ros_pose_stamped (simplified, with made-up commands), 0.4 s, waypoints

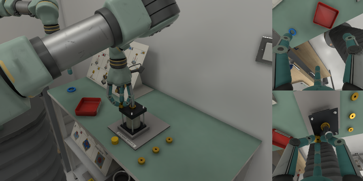R 482 -67 145, 0 0 -100, -73 -69 0, 17, tips 0 -17 147, 14 9 146, -15 8 147. L 411 254 223, 0 0 -100, 0 -100 0, 142, tips 0 82 147, 71 -41 147, -71 -41 147. Base. Camera 81 -571 566, 60 63 -50, 71 -70 -3
right_pose: {position: {x: 0.4819, y: -0.0669, z: 0.1450}, orientation: {x: 0.919, y: -0.395, z: 0.000, w: 0.002}}
right_gripper: {position: 0.0171}
right_thumb: {thumb_x: 0.0000, thumb_y: -0.0165, thumb_z: 0.1467}
right_index: {index_x: 0.0139, index_y: 0.0091, index_z: 0.1463}
right_middle: {middle_x: -0.0146, middle_y: 0.0077, middle_z: 0.1466}
left_pose: {position: {x: 0.4108, y: 0.2544, z: 0.2226}, orientation: {x: 1.000, y: 0.000, z: -0.001, w: 0.000}}
left_gripper: {position: 0.1421}
left_thumb: {thumb_x: 0.0000, thumb_y: 0.0820, thumb_z: 0.1466}
left_index: {index_x: 0.0711, index_y: -0.0411, index_z: 0.1465}
left_middle: {middle_x: -0.0711, middle_y: -0.0410, middle_z: 0.1465}
base: {forward: 0.0000, left: 0.0000, turn_left: 0.000}

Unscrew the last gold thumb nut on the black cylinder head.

right_pose: {position: {x: 0.4818, y: -0.0680, z: 0.1495}, orientation: {x: 0.751, y: -0.660, z: -0.001, w: 0.003}}
right_gripper: {position: 0.0169}
right_thumb: {thumb_x: 0.0000, thumb_y: -0.0165, thumb_z: 0.1465}
right_index: {index_x: 0.0142, index_y: 0.0083, index_z: 0.1469}
right_middle: {middle_x: -0.0145, middle_y: 0.0088, middle_z: 0.1465}
left_pose: {position: {x: 0.4109, y: 0.2542, z: 0.2228}, orientation: {x: 1.000, y: 0.000, z: -0.001, w: -0.001}}
base: {forward: 0.0000, left: -0.0001, turn_left: 0.000}
